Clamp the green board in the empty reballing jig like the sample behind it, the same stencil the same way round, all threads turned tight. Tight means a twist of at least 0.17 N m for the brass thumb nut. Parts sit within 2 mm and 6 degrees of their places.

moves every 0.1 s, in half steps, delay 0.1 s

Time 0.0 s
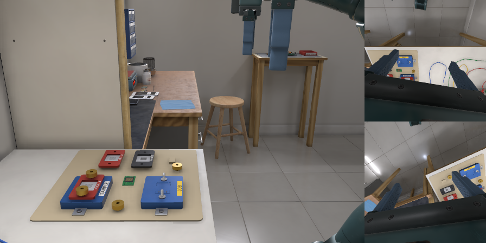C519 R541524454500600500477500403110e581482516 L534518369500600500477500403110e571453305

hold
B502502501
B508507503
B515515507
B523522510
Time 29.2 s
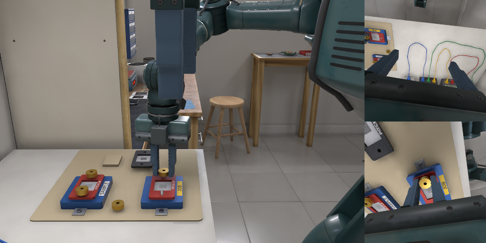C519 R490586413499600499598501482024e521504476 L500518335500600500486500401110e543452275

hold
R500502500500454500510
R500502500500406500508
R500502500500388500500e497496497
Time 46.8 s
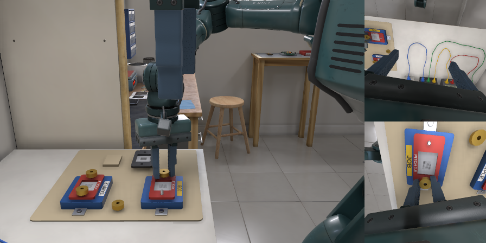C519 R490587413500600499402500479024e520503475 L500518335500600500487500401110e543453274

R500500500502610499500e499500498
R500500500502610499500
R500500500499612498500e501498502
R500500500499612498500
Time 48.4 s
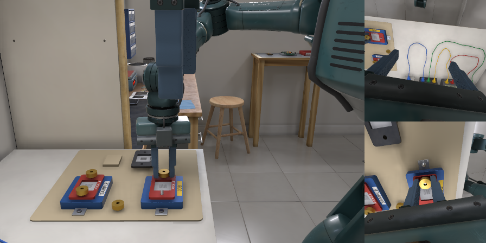C519 R490587413500600499600500501023e520504476 L500518335500600500486500401110e543453274

hold
R500500500500504500500
hold
hold
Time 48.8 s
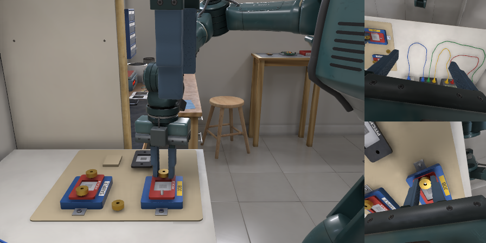C519 R490587413500600499598500482023e521505476 L500518335500600500486500401110e543453274

R500500500500454500510
R500500500501406502509
R500500500501390502500e497494497
R500500500500390500500
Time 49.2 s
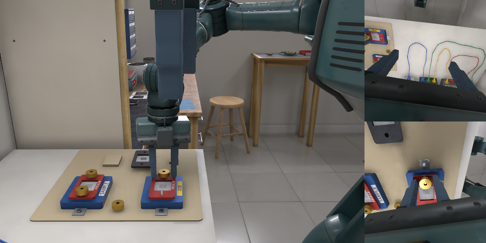C519 R490587413500600499597501526032e521505476 L500518335500600500486500401110e543453274

R500500500500390500500
R500500500501388502500
R500500500500388503500e499492496
R499500498498388501500
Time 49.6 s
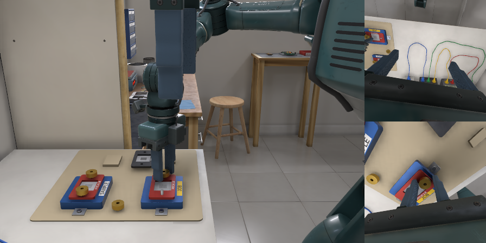C519 R490587413500600499545501589032e520504476 L500518335500600500486500401110e543453274

R499500498500390500500
R500500500501390502500
R501500502501388502500
R501500502500388500500
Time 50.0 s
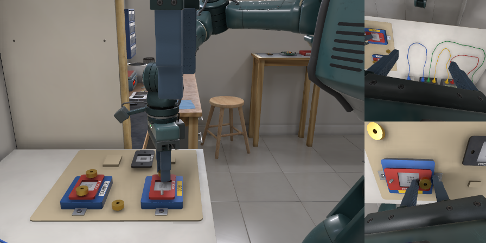C519 R490587413500600499464501593032e520503475 L500518335500600500486500401110e543453274

R500500500500390500500e500496500
R500500500500390500500
R500500500500388500500
R500502500500388500500
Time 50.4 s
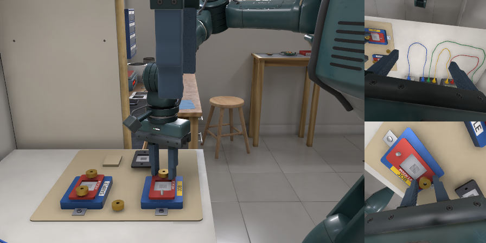C519 R490587413500600499407500536032e520503475 L500518335500600500486500401110e543453274

R500500500498390501500e500496500
R500500500498390501500
R500500500501388502500
R500502500501390502500
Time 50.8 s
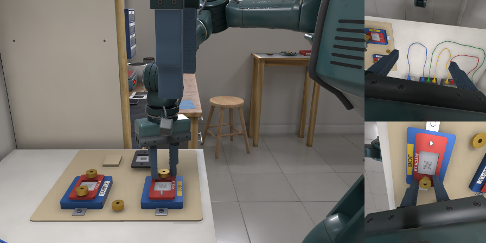C519 R490587413500600499411500454032e520503475 L500518335500600500486500401110e543452274

R500500500500390500500
R500500500500396500500e499494498 Le501500502
R500500500500436500500
R500498500500478500500
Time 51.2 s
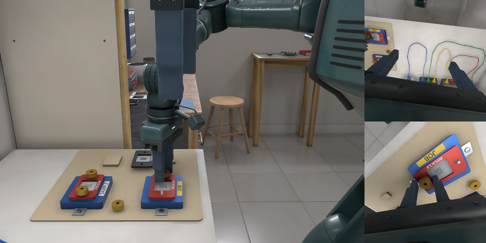C519 R490587413500600499468500405032e520502475 L500518335500600500486500401110e543452274

hold
hold
R500500500500500500468
hold
hold
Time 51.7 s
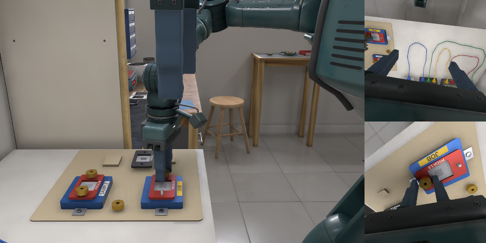C519 R490587413500600499472499404032e520502475 L500518335500600500487500401110e543452275

hold
R500500500500508500500
R500500500500542500500
R500500500500580500500
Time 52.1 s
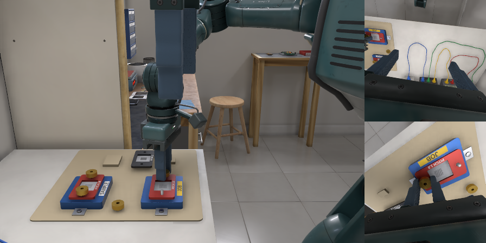C519 R490587413500600499470499405023e520502475 L500518335500600500486500401110e543452275

R500500500500598500500
R500500500500600500500e500500500
R500500500499600498500
R500500500499602498500
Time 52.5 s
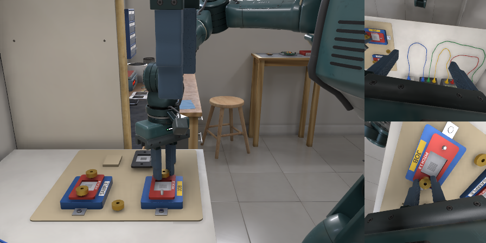C519 R490587413500600499417499444023e520503475 L500518335500600500486500401110e543452275

R500500500500602500500e499498498 Le501500502
R500500500502600499500
R500500500500600497500
R500500500499602498500
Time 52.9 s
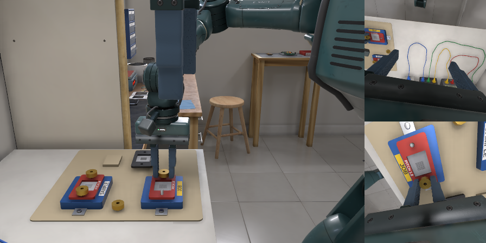C519 R490587413500600500401500517023e520503475 L500518335500600500486500401110e543452275

R500500500500602500500e501498502
R500500500500600500500
R500500500499600498500
R500500500499602498500
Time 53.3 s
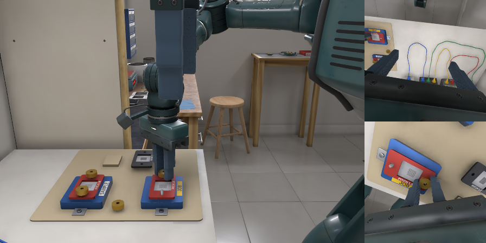C519 R490587413500600499440500580023e520503475 L500518335500600500487500401110e543452275

R500500500499602498500e497500500
R500500500500600500500
R500500500500602500500
R500500500499604498500
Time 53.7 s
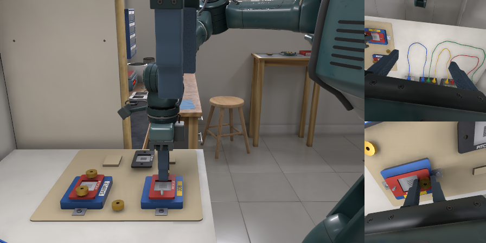C519 R490587413500600499511501599023e520504476 L500518335500600500486500401110e543452275

R500500500499604498500e499500498
R500500500500596500500
R500500500500560500500
hold
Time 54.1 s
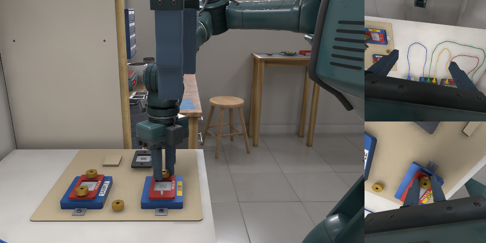C519 R490587413500600499576501565025e520504476 L500518335500600500486500401110e543452275

hold
R500500500500502500500
hold
hold
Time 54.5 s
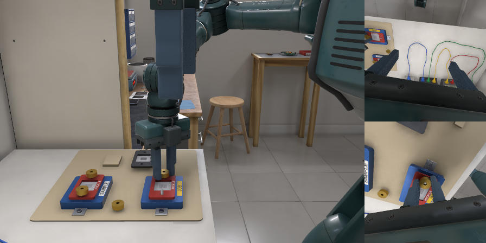C519 R490587413500600499582501558024e520504476 L500518335500600500486500401110e543452275

R500500500500530500500
R500500500500554500500
R500500500500540500500
hold
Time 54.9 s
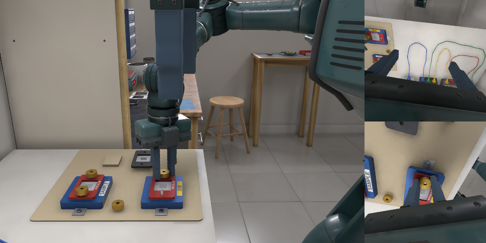C519 R490587413499600499592501540024e520504476 L500518335500600500486500401110e543452275

hold
R500500500499502498513
hold
hold
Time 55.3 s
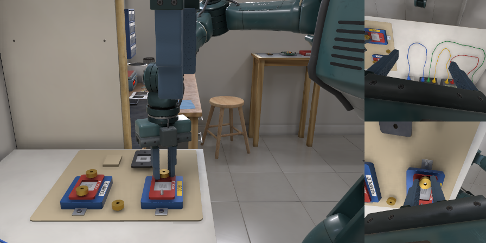C519 R490587413500600499594501535026e520505476 L500518335500600500486500401110e543452275

hold
R500498500
R500484500501496502500
R499470498501488502500
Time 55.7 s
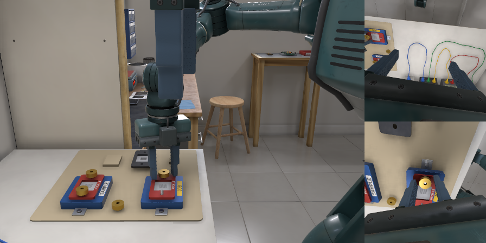C519 R490587413500600499594500535036e521505476 L500518335500600500486500401110e543452275

R492468494500460500500
R487478488500432500500e494484487
R487488485500416500500
R487496485500410500500
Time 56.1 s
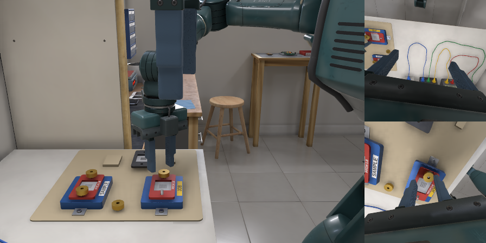C519 R488581411500600499575501566036e520501475 L500518335500600500486500401110e544452275

R484500485500406500500
R484502485501406502500
R486500483500408503500
R486500483498406501500
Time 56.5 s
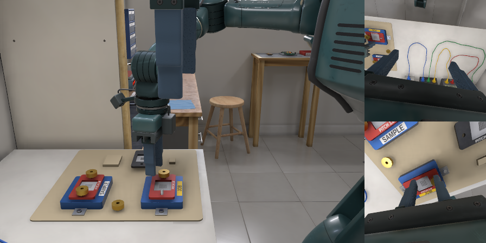C519 R485581408500600500515500599036e518502471 L500518335500600500486500401110e544453275

R485500486500406500500e491502481
R485500486501406502500e493500482
R486500483501408502500e494500484
R486500483500408500500e494506484
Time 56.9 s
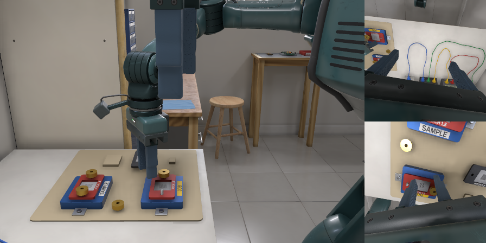C519 R482581404500600500447500585036e516503468 L500518335500600500486500401110e544452275

R484500485500406500500e494506484
R485502486500406500500e494504484
R486500483498406501500e493502482
R484498485500408503500
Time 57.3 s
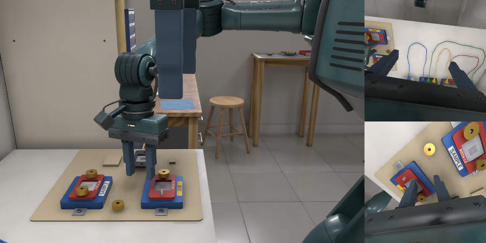C519 R478581401500600499405501530036e515504463 L500518335500600500486500401110e544452275

R484498485501408502500
R487500485500406500500
R485500486500406500500
R484500485501406502500
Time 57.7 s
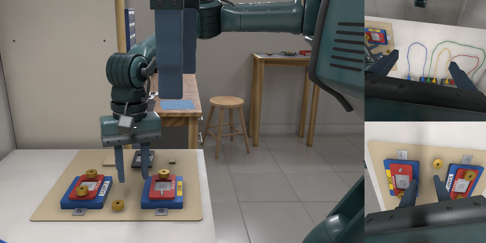C519 R475581398500600499408500461036e514505460 L500518335500600500486500401110e544452275

R484502485501408502500
R486500483500408500500
R485500486498406501500
R487500485498406501500
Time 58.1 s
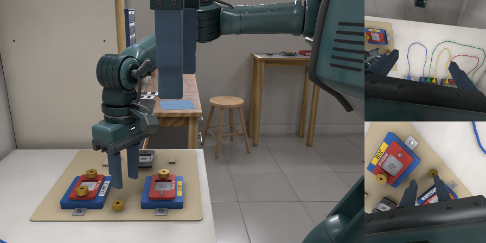C519 R471581394500600500454500411036e512507455 L500518335500600500486500401110e544452275

R487502485501412502500
R487506488501420502500
R489514491500442500500
R495518494500466500500
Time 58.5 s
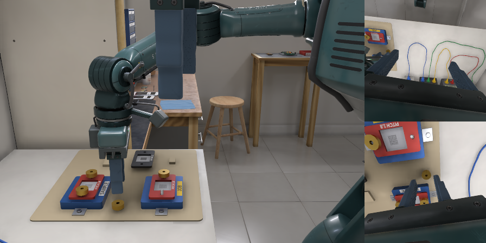C519 R469582391500600499515499401036e512508451 L500518335500600500486500401110e544452275

R499514496500484500500
R500506500
hold
hold
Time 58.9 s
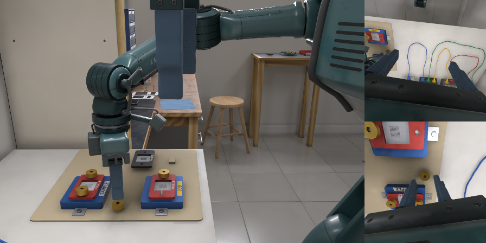C519 R468584391500600499526499403036e512510449 L500518335500600500486500401110e544452275

R500512500
R498526501
R500534500
R500534500
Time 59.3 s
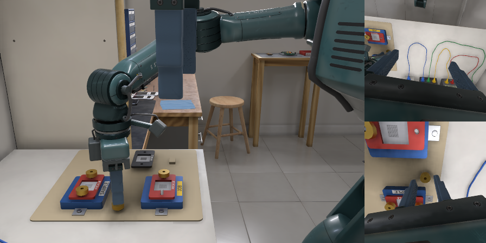C519 R468588391500600499526499403036e512512449 L500518335500600500486500401110e544452275

R500526500
R500514500
R500506500
hold
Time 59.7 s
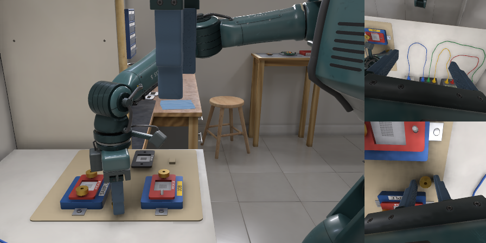C519 R468592391500600499526499403036e512515448 L500518335500600500486500401110e544452275

hold
R500500500500500500464
hold
hold
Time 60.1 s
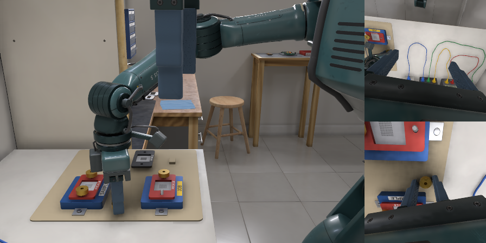C519 R468593391500600499526499403027e512515448 L500518335500600500486500401110e544452275

hold
hold
hold
R500486500
R503470500500498500500
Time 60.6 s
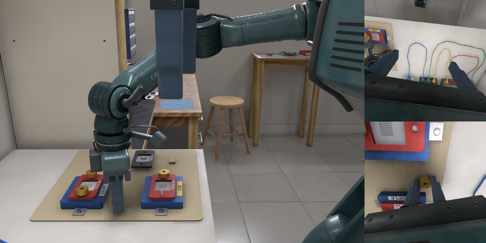C519 R468592391500600499526499403024e512515448 L500518335500600500486500401110e544452275

R513448502500490500500
R528436505500476500500
R557452511500452500500e506460547
R582480516500430500500e509472550
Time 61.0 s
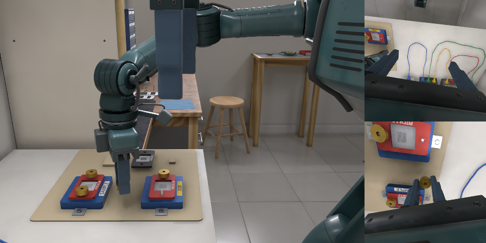C519 R473581392499600499539499408024e512509452 L500518335500600500486500401110e544452275

R582500516500430500500
R567510513500444500500
R541518507502466499500
R518520503502486499500
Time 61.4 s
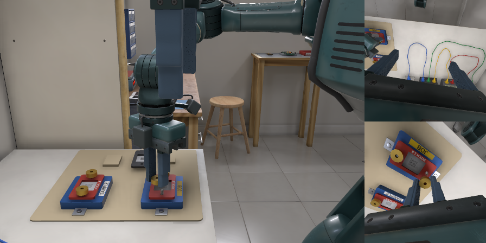C519 R489581395499600499576500435024e514505462 L500518335500600500486500401110e544452275

hold
R502504499500498500500
hold
hold
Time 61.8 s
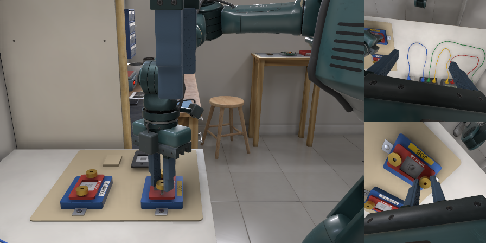C519 R490584395500600499578500438024e515506463 L500518335500600500486500401110e544452275

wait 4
R498504501
R498508501
R500510500
R500510500
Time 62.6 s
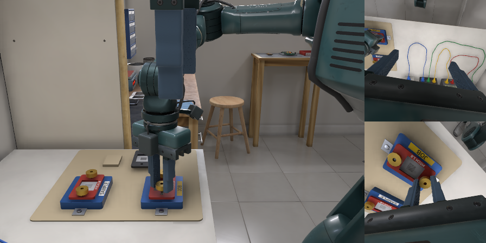C519 R490584395500600499578500438024e515507462 L500518335500600500486500401110e544452275

R500510500500508500500
R500506500500546500500
R500504500499586498500
R500504500499604498500
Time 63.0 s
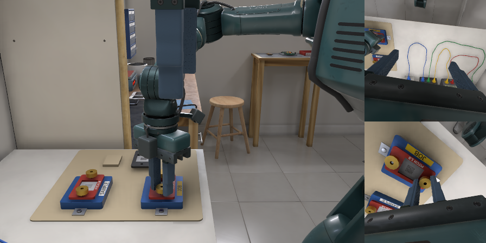C519 R490586395499600500569500427024e514508462 L500518335500600500486500401110e544452275

R500504500499610498500
R500502500499610498500
R500502500499610498500e500500500
R500502500499610498500
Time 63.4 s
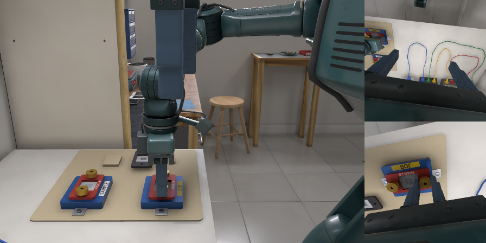C519 R490586395499600500496500400024e515509463 L500518335500600500486500401110e544452275

R500502500499608498500
R500502500500606500500
R500502500500608500500
R500502500499608498500
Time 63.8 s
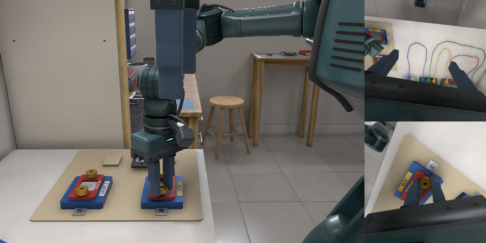C519 R490586395500600500425500434024e515510463 L500518335500600500486500401110e544452275

R500502500499608498500
R500502500500608500500
R500502500500608500500
R500502500499608498500e501506502
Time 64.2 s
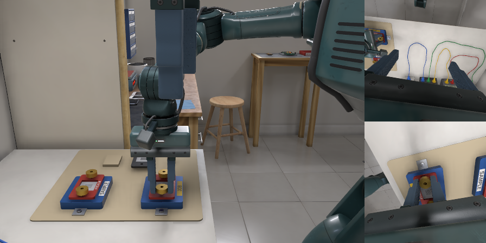C519 R490586395500600500400500510023e515511463 L500518335500600500486500401110e544452275

R500502500499608498500
R500502500499608498500
R500502500499608498500
R500502500499608498500
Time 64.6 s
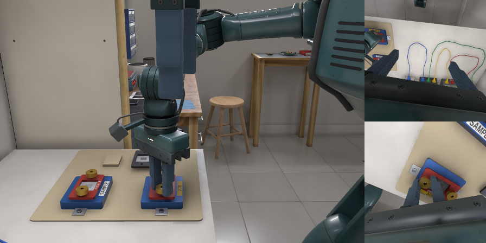C519 R490586395500600499439500579023e515513464 L500518335500600500486500401110e543452275

R500502500499608498500e500504500
R500502500499608498500
R500502500499608498500
R500502500499608498500
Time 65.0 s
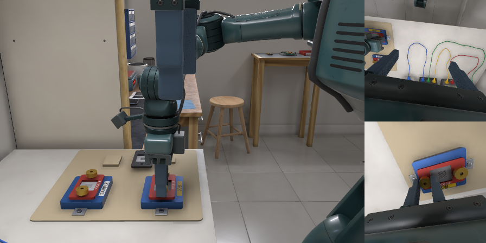C519 R490586395499600499516501599023e516514464 L500518335500600500487500401110e544453275

R500502500499608498500
R500502500499608498500
R500502500499608498500
R500502500500608500500
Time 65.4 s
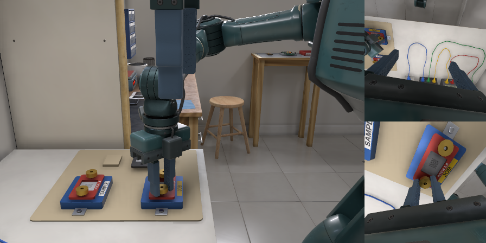C519 R490586395500600499582501557023e516517464 L500518335500600500486500401110e544453275

R500502500502600499500e502508499
R500502500499562498500
R500502500499522498500
R500502500500504500500
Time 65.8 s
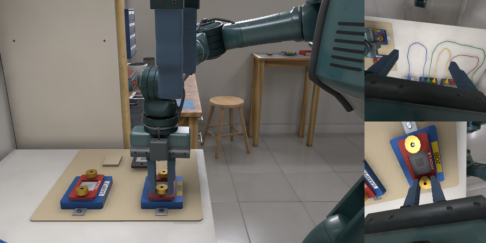C519 R490586395499600499600501493023e517518464 L500518335500600500486500401110e544452275

hold
hold
R500502500500452500510
R500502500500406500509
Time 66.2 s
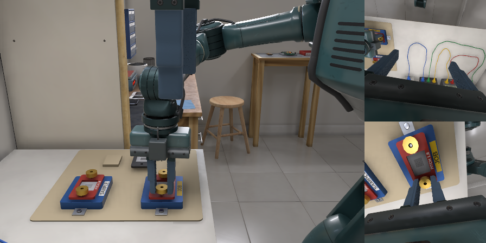C519 R490586395499600499600501491023e517519464 L500518335500600500486500401110e544452275

R500502500501390502500
R500500500501390502500
R500498500501388502500e497484500
R500498500500388500500
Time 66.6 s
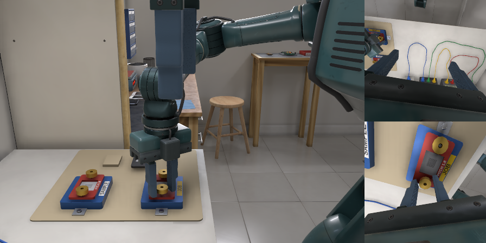C519 R490586395500600499578501562032e516517464 L500518335500600500486500401110e544452275

R500500500500390500500
R500500500498390501500
R500500500498388501500
R498500501501388502500
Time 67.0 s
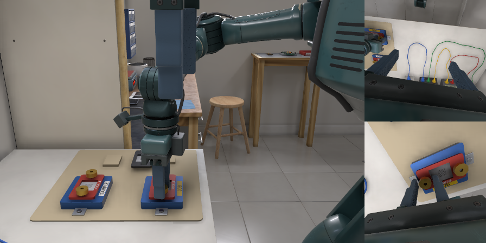C519 R490586395500600499506501600032e516515464 L500518335500600500486500401110e544452275

R500500500501390502500
R500500500500390500500e497486497
R500500500500388500500
R500500500501388502500
